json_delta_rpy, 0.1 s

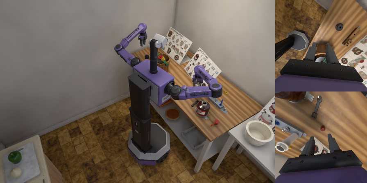R 445 -197 954, 6 -6 -100, -54 84 -8, 44. L 399 541 1094, 0 0 -100, 99 17 0, 35. Base. Camera -818 -905 2335, 42 55 -73, 77 -64 -4

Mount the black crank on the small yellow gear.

{"right": {"position": {"x": -4.5, "y": -7.2, "z": -6.0}, "rotation": {"roll": 0.6, "pitch": 0.4, "yaw": -3.8}}}
